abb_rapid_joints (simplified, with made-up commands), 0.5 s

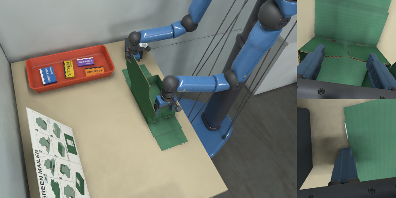R joints 3 6 78 -3 -84 -9, 468 -251 792, 1 -5 -100, -10 99 -5, 0. L joints -6 -1 101 0 -99 -78, 425 175 870, 0 0 -100, 100 9 0, 78. Torso joints 777. Base. Camera 825 851 1996, -25 -55 -80, -95 31 8
T_ROB_R: MoveAbsJ [3.5,6.4,77.8,-2.8,-83.7,-9.0], v10, fine, tool0;
T_ROB_R: g_MoveTo 0.0;
T_ROB_L: MoveAbsJ [-6.5,-1.4,100.9,0.3,-99.3,-78.0], v10, fine, tool0;
T_ROB_L: g_MoveTo 78.4;
Set_torso [776.7];
Set_base [0.0,0.0,0.0];

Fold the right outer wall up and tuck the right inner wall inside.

T_ROB_R: MoveAbsJ [2.4,5.4,83.9,-2.8,-88.9,-8.3], v60, fine, tool0;
T_ROB_R: g_MoveTo 0.5;
T_ROB_L: MoveAbsJ [-6.5,-1.6,99.6,0.1,-98.2,-78.2], v20, fine, tool0;
T_ROB_L: g_MoveTo 79.0;
Set_base [0.2,0.1,0.0];
